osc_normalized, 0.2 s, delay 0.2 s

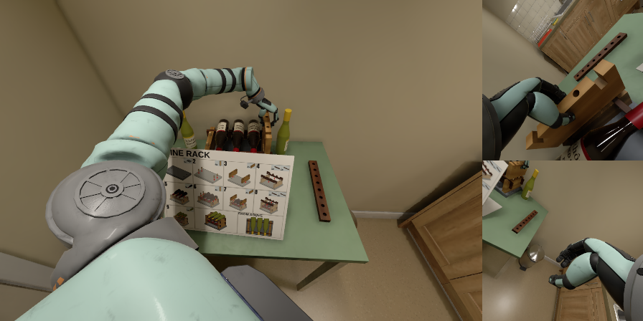R 345 -256 351, 0 0 -100, 92 38 0, 26, tips 12 20 105, 20 59 105, 6 59 105. L 590 386 203, 0 2 -100, -64 77 2, 17, tips 13 -24 104, 20 -53 105, 5 -54 105. Base. Head 42 46. Camera 66 54 639, 50 46 -73, 67 -75 -2

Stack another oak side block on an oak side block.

[0.000, 0.000, 0.000, 0.000, 0.000, 0.000, 0.35, 0.000, 0.000, 0.000, 0.000, 0.000, 0.000, 0.000, 0.000, 0.000, 0.001, 0.002, -0.028, 0.000, 0.000, 0.000, 0.94, 0.000, 0.000, 0.000, 0.000, 0.000, 0.000, 0.000, 0.000, 0.000, 0.000, 0.000, 0.000, 0.000, 0.000]
